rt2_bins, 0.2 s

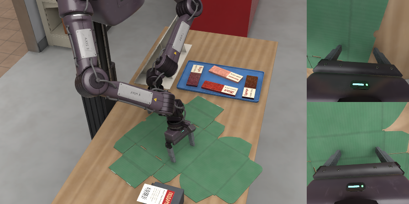R 445 -168 19, 26 -9 -96, -21 -98 3, 109. L 252 -33 22, 7 0 -100, -99 15 -7, 100. Base. Camera 909 -1051 1168, -42 62 -66, 85 52 -5

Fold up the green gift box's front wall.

0 128 128 128 128 128 128 0 129 126 124 131 127 129 23 128 128 128
